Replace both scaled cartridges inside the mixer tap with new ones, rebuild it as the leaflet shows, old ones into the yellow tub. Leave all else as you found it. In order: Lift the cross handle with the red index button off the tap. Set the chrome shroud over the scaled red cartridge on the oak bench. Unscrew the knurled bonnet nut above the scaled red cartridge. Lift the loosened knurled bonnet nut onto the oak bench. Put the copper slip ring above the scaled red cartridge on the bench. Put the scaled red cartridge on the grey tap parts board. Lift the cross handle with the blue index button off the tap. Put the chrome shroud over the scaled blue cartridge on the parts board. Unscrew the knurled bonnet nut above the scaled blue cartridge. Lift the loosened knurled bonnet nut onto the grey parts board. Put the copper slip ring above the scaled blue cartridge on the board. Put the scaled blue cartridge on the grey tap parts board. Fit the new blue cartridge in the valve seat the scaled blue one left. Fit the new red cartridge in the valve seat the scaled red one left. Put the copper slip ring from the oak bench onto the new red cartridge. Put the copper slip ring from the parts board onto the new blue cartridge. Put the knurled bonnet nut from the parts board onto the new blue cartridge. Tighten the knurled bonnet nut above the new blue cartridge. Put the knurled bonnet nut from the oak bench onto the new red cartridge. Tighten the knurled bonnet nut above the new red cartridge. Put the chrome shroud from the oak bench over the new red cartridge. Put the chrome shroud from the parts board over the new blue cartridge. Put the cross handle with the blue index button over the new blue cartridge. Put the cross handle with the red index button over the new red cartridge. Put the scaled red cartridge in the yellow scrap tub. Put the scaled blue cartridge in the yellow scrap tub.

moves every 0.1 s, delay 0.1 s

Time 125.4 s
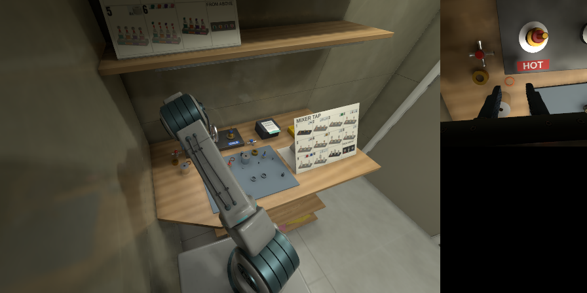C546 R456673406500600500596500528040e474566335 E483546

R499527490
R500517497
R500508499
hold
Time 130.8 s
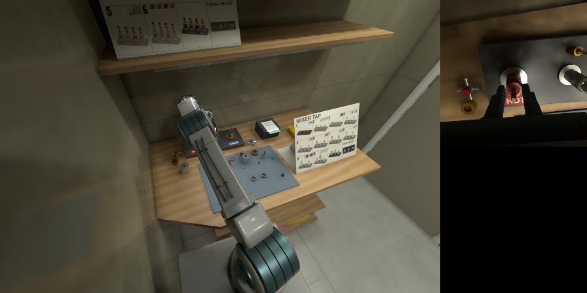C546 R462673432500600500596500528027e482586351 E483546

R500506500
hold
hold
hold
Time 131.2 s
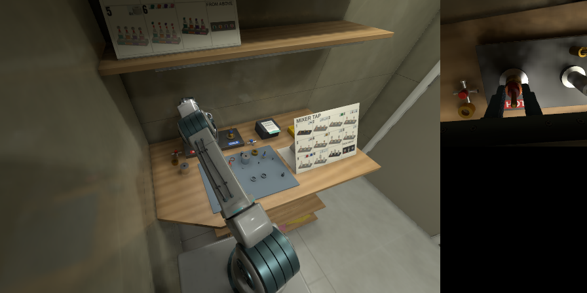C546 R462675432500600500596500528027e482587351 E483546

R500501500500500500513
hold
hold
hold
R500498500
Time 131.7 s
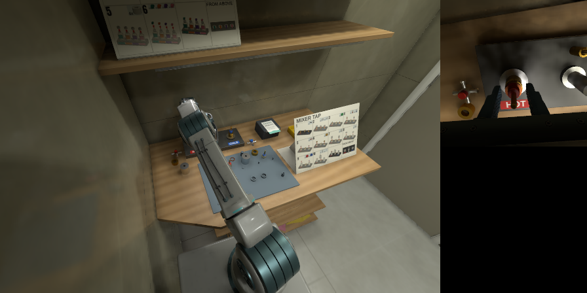C546 R462675432500600500596500528040e482587351 E483546

R500488500
R500476500
R501467500
R502466497
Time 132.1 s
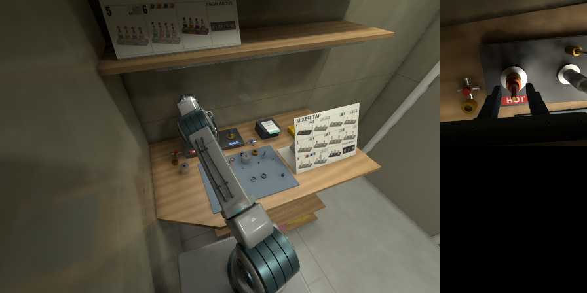C546 R462667432500600500596500528040e482583350 E483546

R509472489
R518479477
R531486465
R539491458
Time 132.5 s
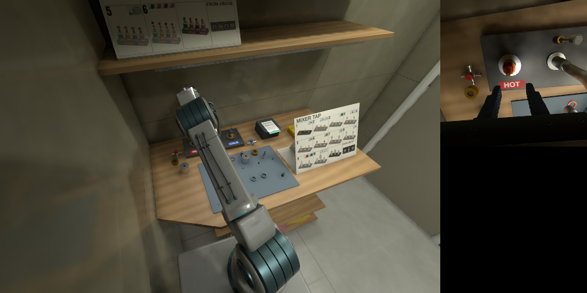C546 R469658424500600500596500528040e484568343 E483546

R546497456
R549502458e516462476
R553507464
R555512470
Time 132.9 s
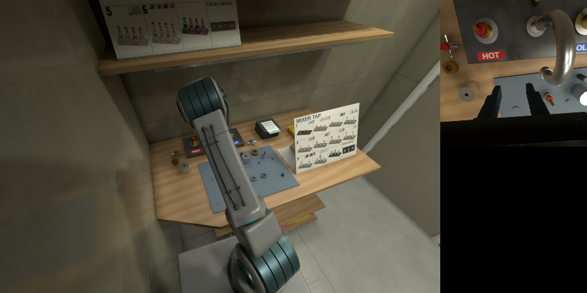C546 R488659407500600500596500528040e491552333 E483546

R558518482
R558523492
R552528505
R543529513
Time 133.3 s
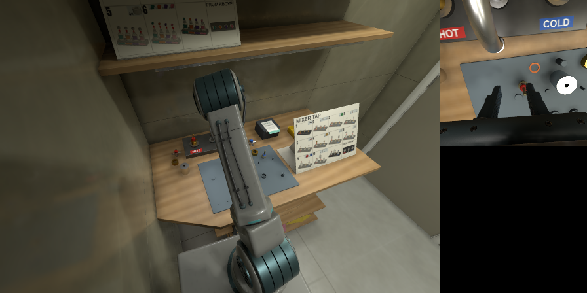C546 R510667403500600500596500528040e501551337 E483546

R529528515
R516525510
R505523505
R501520502
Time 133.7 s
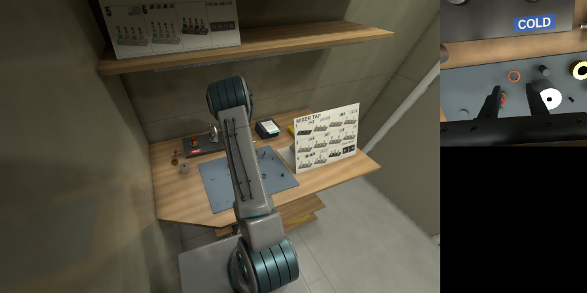C546 R518678407500600500596500528040e505558345 E483546

R500513500
hold
hold
R500500500
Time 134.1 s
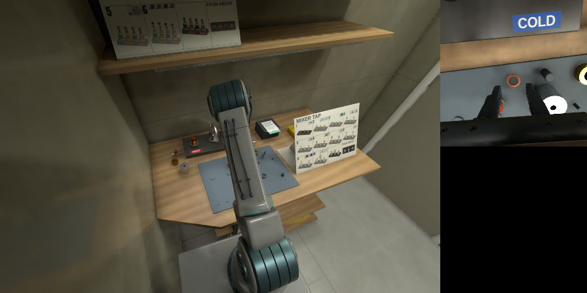C546 R518681407500600500596500528040e505560346 E483546

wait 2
R500512500
R500523500e498515510
R500527500e498517511
R500520501e499513508
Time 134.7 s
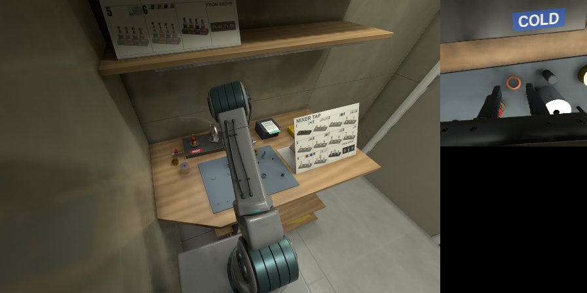C546 R518687407500600500596500528040e505565349 E483546

R500511500e501507505
Re501503502
hold
hold
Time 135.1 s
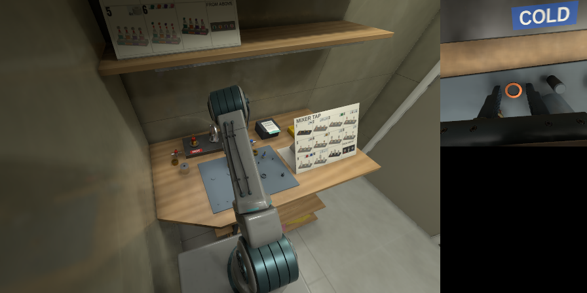C546 R518691408500600500596500528040e505566351 E483546

R500501500500500500497
hold
R500501500500500500497
hold
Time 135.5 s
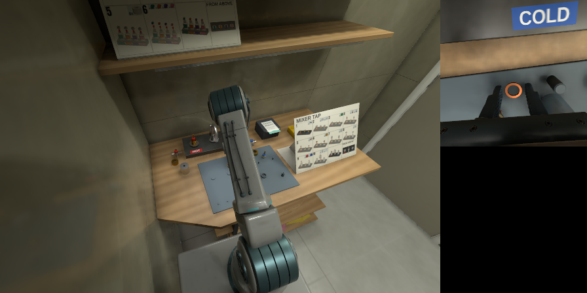C546 R518691408500600500596500528035e505566351 E483546

R500501499500500500497
hold
R500501499500500500497
hold
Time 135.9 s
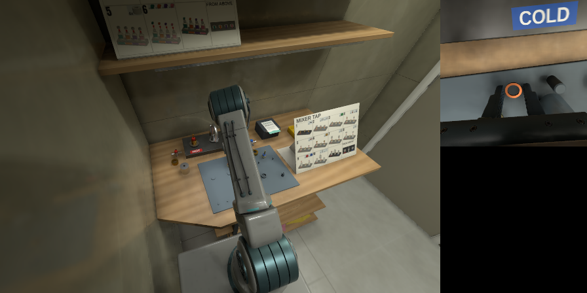C546 R518691408500600500596500528029e505566350 E483546

R500501500500500500497
hold
R500501500500499500497
hold
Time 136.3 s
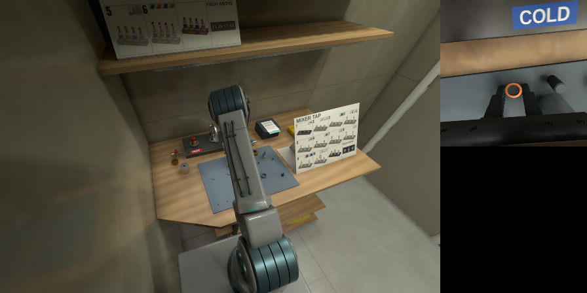C546 R518691407500600500596500528027e505566350 E483546

R500499500500500500500
R500490500
R500480500
R501472501
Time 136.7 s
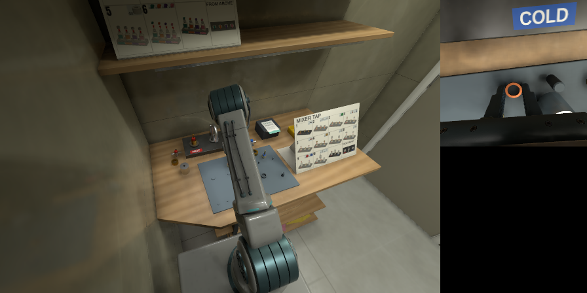C546 R518687407500600500596500528027e505564349 E483546

R503471505
R509473515
R514474527
R513470538
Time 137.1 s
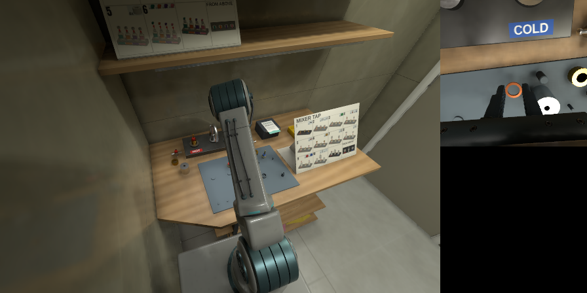C546 R521676413500600500596500528027e507560347 E483546

R505466544
R496465548
R489470550
R487480551
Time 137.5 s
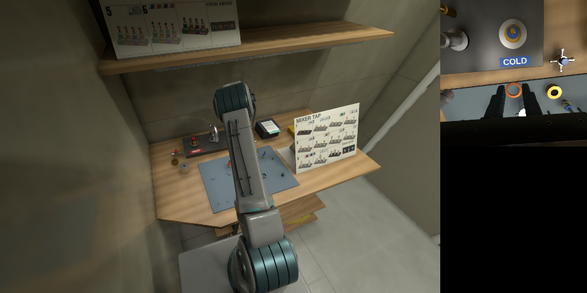C546 R521663431500600500596500528027e509567352 E483546

R488490549
R492499538
R496504525
R499504512
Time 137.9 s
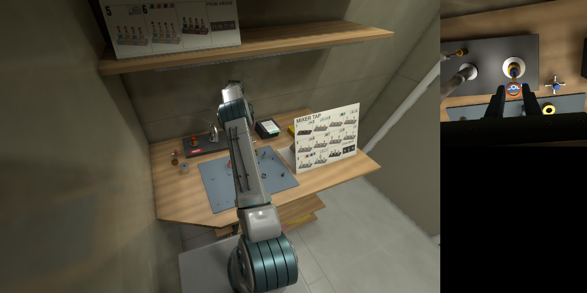C546 R517661446501600500596500528027e512584360 E483546

hold
hold
hold
R500510500
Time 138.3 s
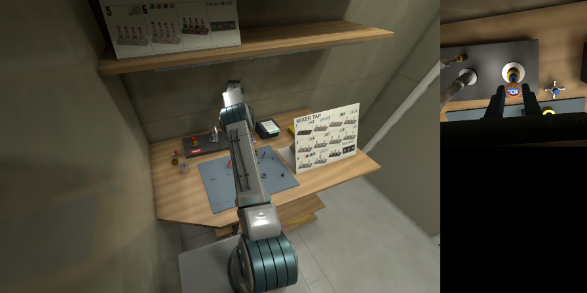C546 R517661448500600500596500528027e513586361 E483546

R500520500
R500525500
R500521500
R500517500
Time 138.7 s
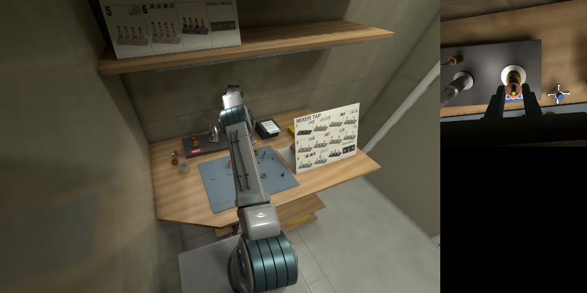C546 R517669448500600500596500528027e513590362 E483546

R500514500
R500512500
R500510500
R500506500
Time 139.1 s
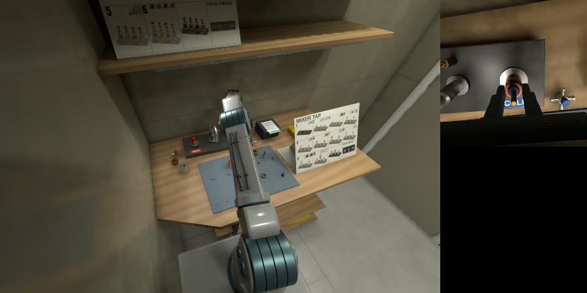C546 R517675448500600500596500528027e513592363 E483546

hold
hold
R500501500500500500513
hold
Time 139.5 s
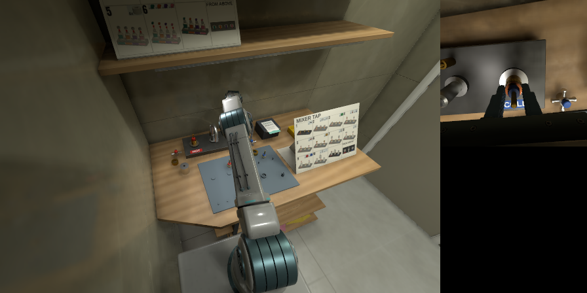C546 R517675448500600500596500528032e512592363 E483546

hold
hold
R500498500
R500489500
R500478500e497490497
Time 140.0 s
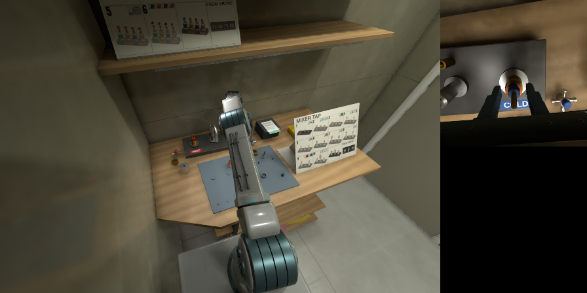C546 R517675448500600500596500528040e513592363 E483546

R501469500
R501467499
R510472492
R522481482499500500514
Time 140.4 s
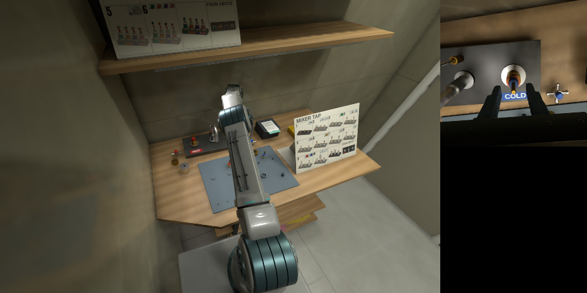C546 R517663448500600501596500528040e512585361 E483546

R535495471
R544507465
R548517461
R548522460500500500500
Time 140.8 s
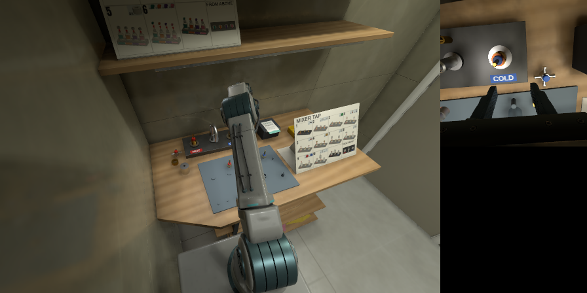C546 R532662436500600500596500528054e517570355 E483546

R543524462e515482491
R539524464e514488494
R528523473
R517523483
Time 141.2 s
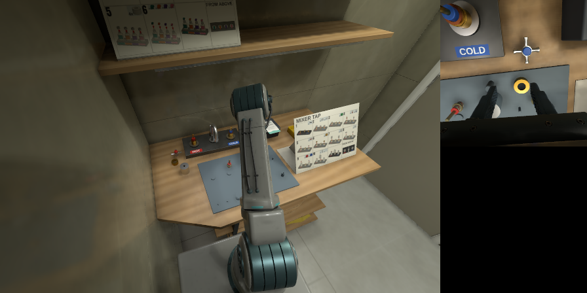C546 R549672421500600500596500528054e523565352 E483546

R506522494
R502522498
R500516500
R500507500
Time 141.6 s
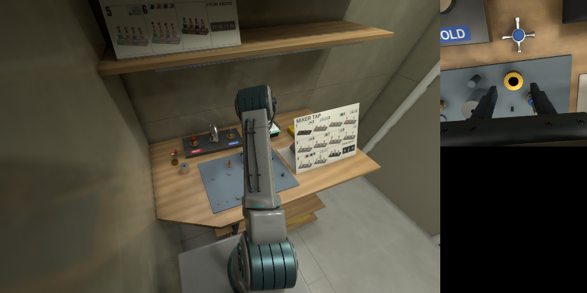C546 R551681418500600500596500528054e524568354 E483546

hold
hold
R499510500
R499519500
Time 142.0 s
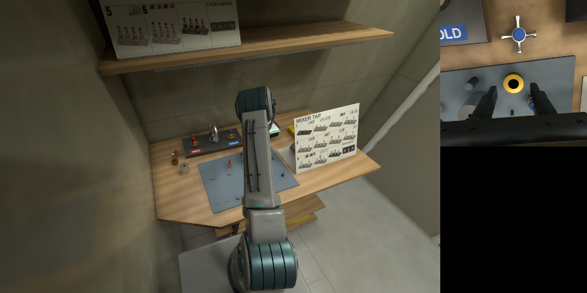C546 R551682418500600500596500528054e524569355 E483546

R500523500
R501516500
R500509499
R500503500500500500460
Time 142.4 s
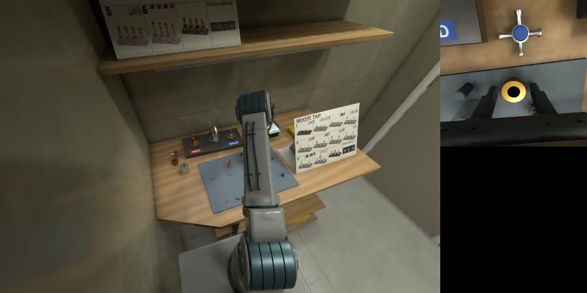C546 R551689418500600500596500528054e525573357 E483546

R500501500500500500460
R500500500500500500461
hold
R500498500
R500487500
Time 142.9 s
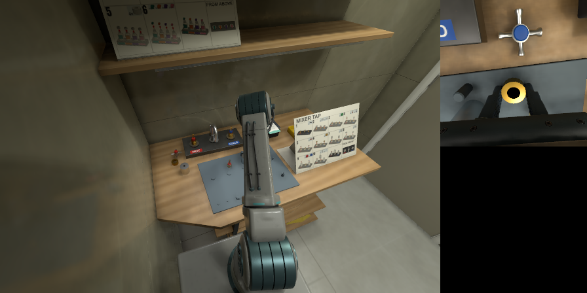C546 R551690418500600500596500528037e525573357 E483546

R500474500
R500462500
R499460500500499500500
R495467505500492500500
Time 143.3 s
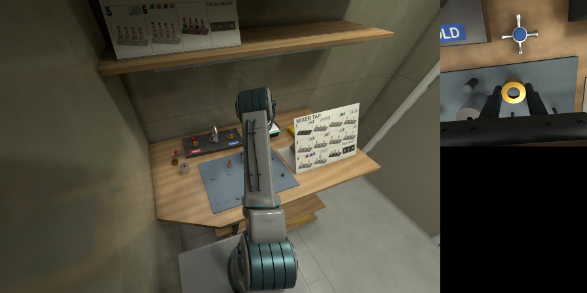C546 R551679418500600500596500528037e524566353 E483546

R489477509500483500500
R480483517500467500500e497499499
R475482522500452500500e499502501
R471483524500442500500e502505503
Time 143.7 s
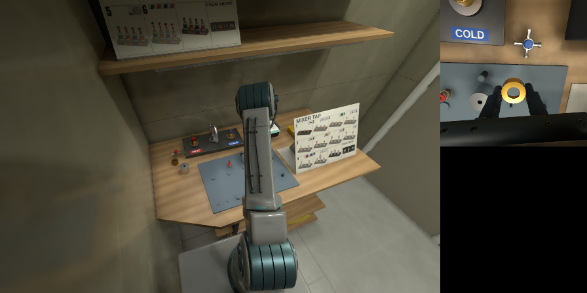C546 R546669423500600500582500557037e523564352 E483546

R472483524500439500500e505506504
R473485524501438501500e505508505
R473485524501437501500
R472487523500437500500
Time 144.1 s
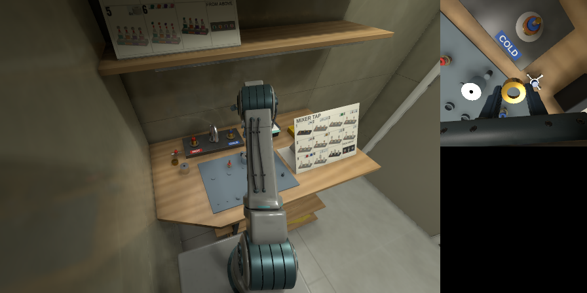C546 R535663432500600500512500599037e525568354 E483546

R472487524500438500500
R471490526501439500500
R471493527501443501500
R475500522501456500500
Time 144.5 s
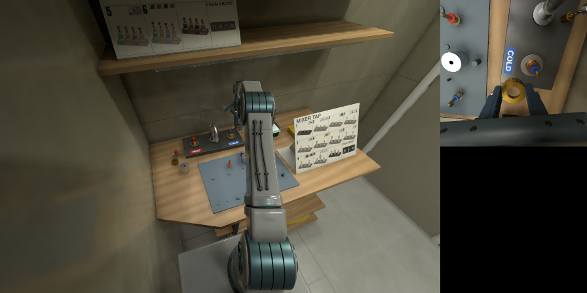C546 R523658442500600500432500574037e525577359 E483546

R483506516500470500500
R491506508500485500500
R497503503500494500500
hold
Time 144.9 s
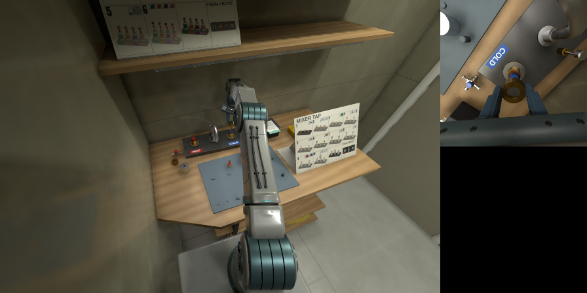C546 R517660448500600500410500544037e523585362 E483546

hold
hold
R500510500
R500521500
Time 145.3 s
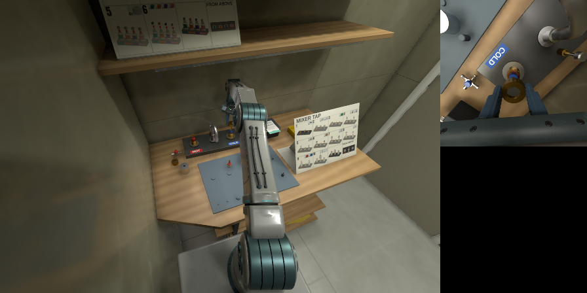C546 R517661448500600500410500544037e523586362 E483546

R500530499
R500529500
R500523499
R500515500
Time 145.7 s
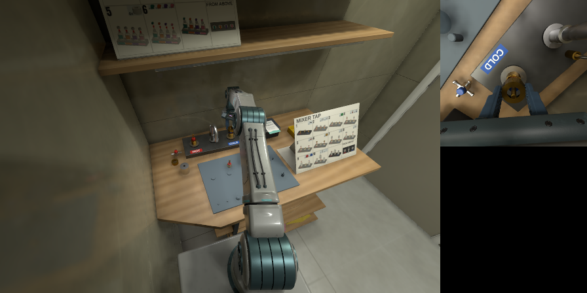C546 R517672448500600500410501544037e524590363 E483546

R500510501
R500509500
hold
hold
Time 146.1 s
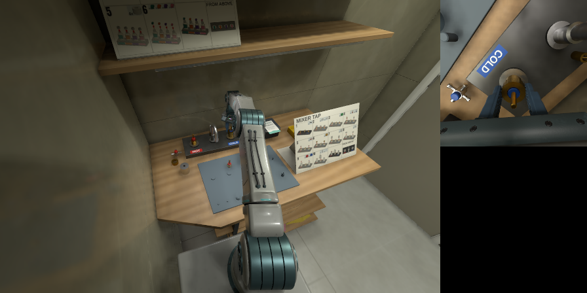C546 R517675448500600500410501544037e523592364 E483546

hold
hold
R500501500501512501500
R500501500501525501500
R500501500500541500500
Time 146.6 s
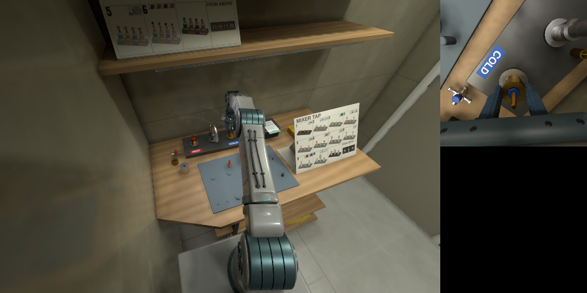C546 R517675448500600500418500558037e523592364 E483546

R500501500500551500500
R500501500500558500500
R500501500500559500500
R500501500500560500500
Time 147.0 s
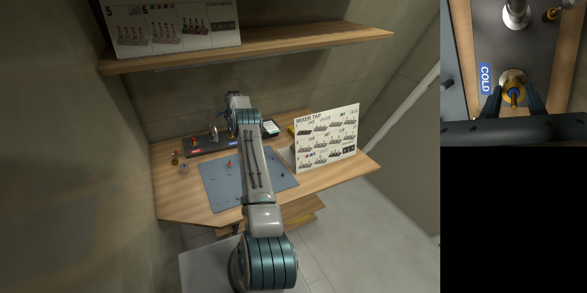C546 R517675448500600500489500599037e520591364 E483546

R500501500500560500500
R500501500500560500500
R500501500500560500500
R500501500500560500500
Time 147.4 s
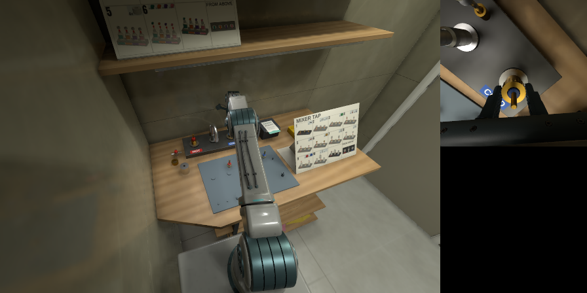C546 R517675448500600500558500581037e517591363 E483546

R500501500500560500500e488503500
R500501500500560500500
R500501500500560500500
R500501500500560501500
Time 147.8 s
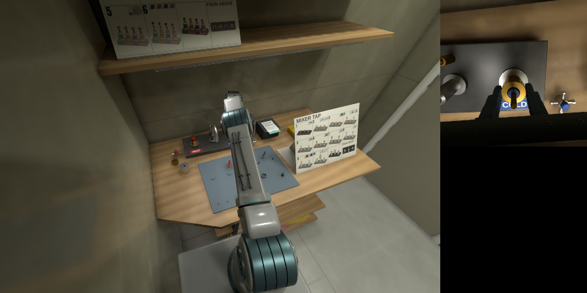C546 R517675448500600500600500502037e513592363 E483546

R500501500500559501500
R500501500500559500500
R500501500500560500500
R500501500500560501500
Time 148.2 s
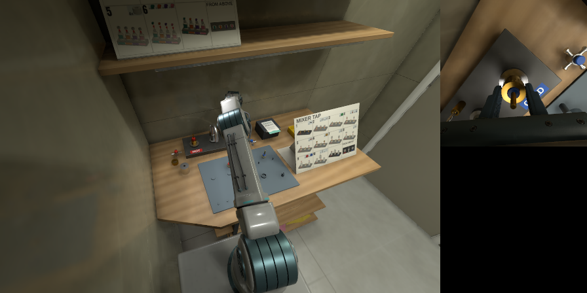C546 R517675448500600500577500436037e510593363 E483546

R500501500500560501500
R500501500500560501500
R500501500500560500500
R500501500500558500500
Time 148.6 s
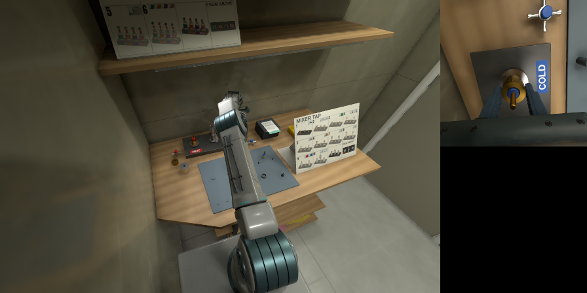C546 R517675448500600500505500400037e508595363 E483546

R500501500500555500500
R500501500500543500500
R500502500499530500517
R500502500499516500500
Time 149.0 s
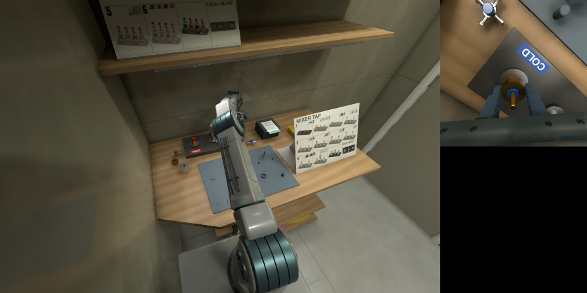C546 R517676448500600500447500415042e507596363 E483546

hold
hold
hold
hold
